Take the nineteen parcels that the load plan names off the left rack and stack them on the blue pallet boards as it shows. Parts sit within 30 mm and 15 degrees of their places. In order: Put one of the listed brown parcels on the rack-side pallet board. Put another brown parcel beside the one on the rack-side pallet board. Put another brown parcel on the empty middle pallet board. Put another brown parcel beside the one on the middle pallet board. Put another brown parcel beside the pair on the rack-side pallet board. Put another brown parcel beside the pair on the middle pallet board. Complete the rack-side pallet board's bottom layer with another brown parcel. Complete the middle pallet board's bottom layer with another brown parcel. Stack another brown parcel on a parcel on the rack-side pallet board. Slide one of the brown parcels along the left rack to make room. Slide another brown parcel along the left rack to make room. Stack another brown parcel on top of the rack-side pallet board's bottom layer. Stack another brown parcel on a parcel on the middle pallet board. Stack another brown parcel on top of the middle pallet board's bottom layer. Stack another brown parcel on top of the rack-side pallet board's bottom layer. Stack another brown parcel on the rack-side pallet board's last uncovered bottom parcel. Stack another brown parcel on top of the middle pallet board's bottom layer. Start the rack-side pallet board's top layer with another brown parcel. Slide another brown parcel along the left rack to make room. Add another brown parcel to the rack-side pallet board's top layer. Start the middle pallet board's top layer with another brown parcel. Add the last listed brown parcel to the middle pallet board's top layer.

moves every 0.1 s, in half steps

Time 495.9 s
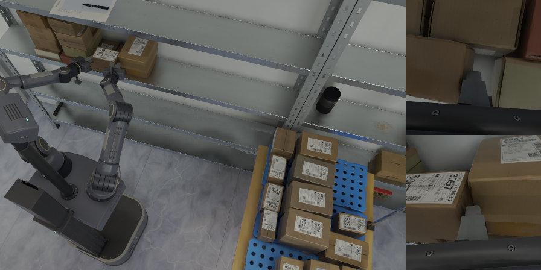C561 R388864564506534594599506491000e416810446 L350864576543533584410507543000e263818485

R484498499 L516498491
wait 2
R484498499 L516498491
R482498498 L517498490
R482492498 L517492490
R480486494 L515486486
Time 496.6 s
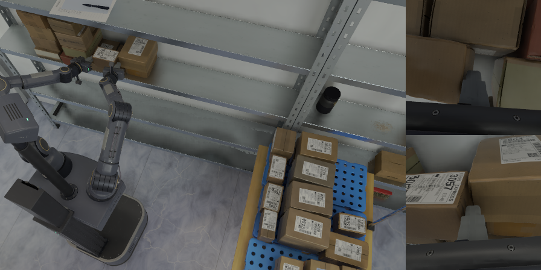C561 R388864565507534594599506490000e415810446 L350863576542533584410506542000e264818485

R475480483 L510478475
R468476469 L503476463
R455480449 L491480443
R444486433 L479486425e466476450
R441490420 L475488413e462476442
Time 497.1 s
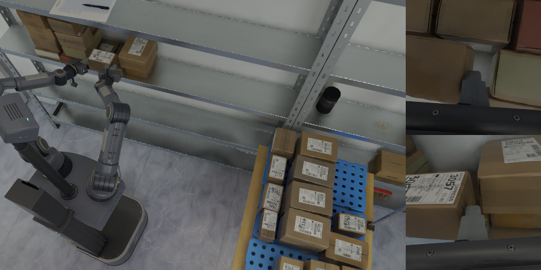C561 R383860556507534594599506490000e415804441 L345860567542533584410506542000e260812476

R444490418 L480490409e469474440
R455492428 L489492420e479476449
R466494443 L501494435e487482462
R475494469 L510494461
R480496486 L515496479
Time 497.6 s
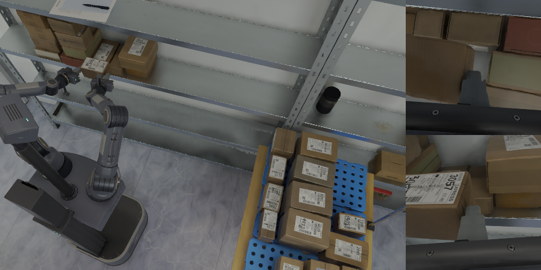C561 R377859540508534594599506490000e415799433 L339859552542533585410507542000e254806464

hold
hold
hold
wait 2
B499498500
B498496500
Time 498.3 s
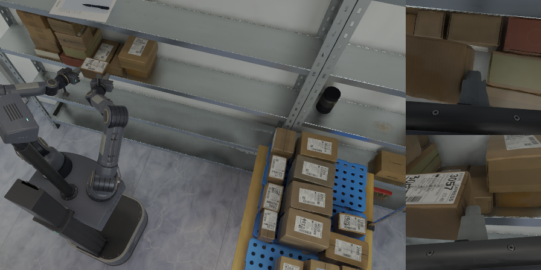C561 R377859540508534594599506490000e415799433 L339859551542533584410507542000e255806463

B496495500
B496494500
B495493500
B495492500
B494492500
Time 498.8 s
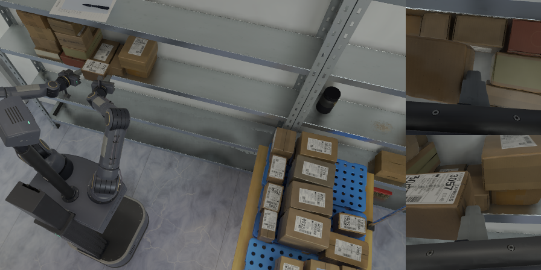C561 R379859537508534594599506490000e417799430 L341859548542533584410507542000e257806460

B494492500
B494491500
B494491500
B495491500
B495492500
